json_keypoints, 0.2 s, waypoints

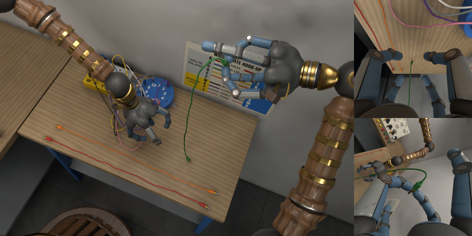R 662 -227 650, -20 92 -34, 85 34 40, 7, tips 0 -14 162, 115 0 177, 0 13 161, -116 0 177. L 592 -57 152, 10 -44 -89, 55 77 -32, 80, tips 0 50 179, 49 0 179, 0 -50 179, -49 0 179. Base. Camera 214 -379 1243, 39 23 -89, 59 -81 5
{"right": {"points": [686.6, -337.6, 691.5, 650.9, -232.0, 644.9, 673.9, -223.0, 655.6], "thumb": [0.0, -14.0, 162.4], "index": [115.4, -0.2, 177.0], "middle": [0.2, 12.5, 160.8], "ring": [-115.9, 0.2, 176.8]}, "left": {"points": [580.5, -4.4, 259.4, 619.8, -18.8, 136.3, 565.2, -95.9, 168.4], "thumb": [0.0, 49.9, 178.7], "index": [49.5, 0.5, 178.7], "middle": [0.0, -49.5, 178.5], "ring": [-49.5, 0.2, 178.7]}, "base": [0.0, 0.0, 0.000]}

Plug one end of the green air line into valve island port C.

{"right": {"points": [686.3, -337.1, 691.7, 653.6, -230.4, 646.5, 670.7, -223.7, 654.5], "thumb": [0.0, -6.1, 155.6], "middle": [0.0, 0.4, 151.8]}, "left": {"points": [581.1, -26.6, 239.4, 617.5, -45.9, 119.4, 571.5, -109.5, 143.8], "thumb": [0.0, 38.9, 178.7], "index": [38.5, 0.5, 178.7], "middle": [0.0, -39.5, 178.5], "ring": [-38.5, 0.2, 178.7]}, "base": [-0.1, 0.0, 0.000]}
